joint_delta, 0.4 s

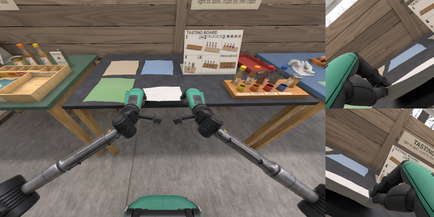R joints 26 42 -42 124 -22 -51 72, 555 -102 89, 67 18 -72, 73 -1 68, 0, tips 14 44 125, 23 48 125, 7 50 127, -10 43 56, -22 42 51. L joints 31 39 -48 124 -27 -62 70, 554 98 89, 68 -4 -73, -73 -1 -68, 0, tips 16 -41 125, 25 -48 125, 7 -47 126, -10 -43 56, -22 -42 51. Torso joints 219. Base. Head 0 38. Camera 152 0 448, 68 0 -73, 0 -100 0

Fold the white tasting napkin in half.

R555517508545651415432500t505534483i495484492m497482488r500500500l500500500 L552501518536637420429500t503467483i493515493m497515490r500500500l500500500 B500500500
